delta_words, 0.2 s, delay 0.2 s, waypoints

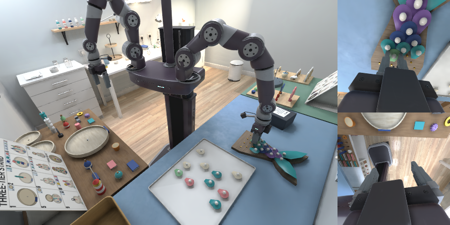R -433 389 884, 0 100 0, -83 0 56, 94. L 420 650 608, 0 100 -1, -72 0 -69, 24. Base. Camera 1489, -4 58 81, 100 8 0

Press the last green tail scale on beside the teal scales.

R left 1 tipaway 0 L left 3 up 20 near 1 B500500499
